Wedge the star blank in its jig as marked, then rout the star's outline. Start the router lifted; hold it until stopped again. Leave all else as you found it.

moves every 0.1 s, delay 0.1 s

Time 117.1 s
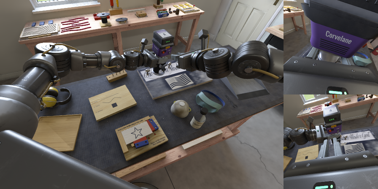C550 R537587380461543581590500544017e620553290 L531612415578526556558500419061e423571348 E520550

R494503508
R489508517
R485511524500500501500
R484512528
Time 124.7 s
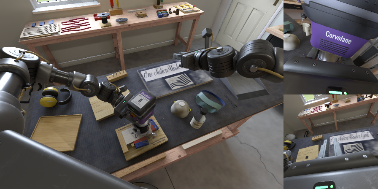C550 R540586380460542581590501544017e622553289 L505632324582526449447500415061e398571339 E520550

L499500498
L499501498
hold
hold
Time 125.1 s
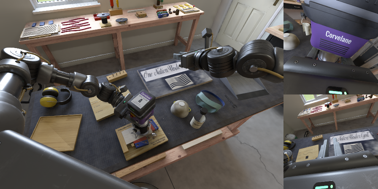C550 R540586380460542581590501544017e622553289 L505632324582526449447499415061e399572340 E520550

L498499498500500499500
L497498497499500500500
L495498497e499498500
L494498497
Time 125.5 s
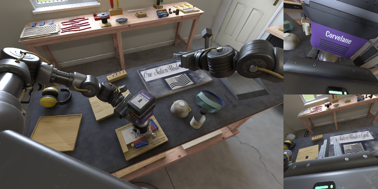C550 R539586380460542581590501544017e622553289 L504632324582526448447499415061e398571339 E520550

L494498497
L494498497
L494498497
L494498497
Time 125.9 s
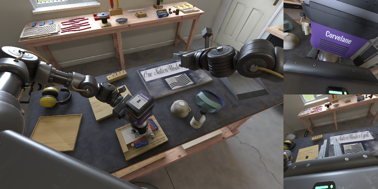C550 R539586380460542581590501544017e622553289 L503632323582526448447499415061e397570339 E520550

L494498497
L494498497
L493498497
L493498498
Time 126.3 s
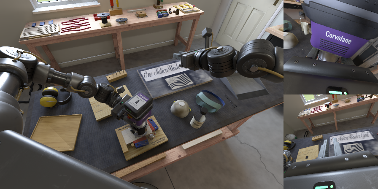C550 R539586380460542581590501544017e622553289 L501632322582526448447499415061e396570339 E520550

L494498498
L494498498
L494498498
L495498498
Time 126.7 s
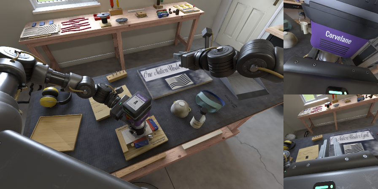C550 R539586380460542581590501544017e622553289 L500632322582526448447499415061e395570338 E520550

hold
hold
hold
L497498500
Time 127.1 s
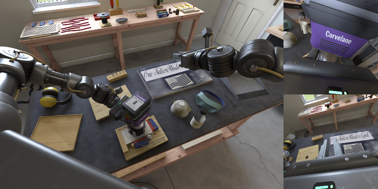C550 R540586380460542581590501544017e622553289 L500632322582526448447499415061e395570338 E520550

hold
L497498501
L497498502
L497498503
